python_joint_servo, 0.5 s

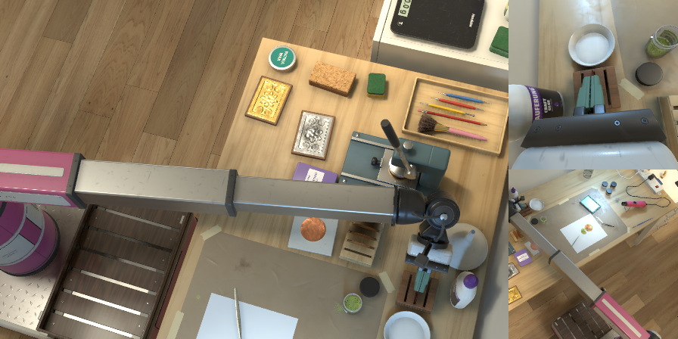R joints -11 91 342 334 -52 -99 -84, 1135 84 63, 0 -79 -61, -100 0 0, 0. Camera 1011 -326 1685, -18 33 -93, 95 30 -8
arm.servo_j([-0.189, 1.584, 0.342, 0.334, -0.904, -1.724, -1.464])
arm.gripper.move(0.000)

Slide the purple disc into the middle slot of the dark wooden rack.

arm.servo_j([-0.189, 1.584, 0.342, 0.334, -0.903, -1.725, -1.464])
arm.gripper.move(0.015)
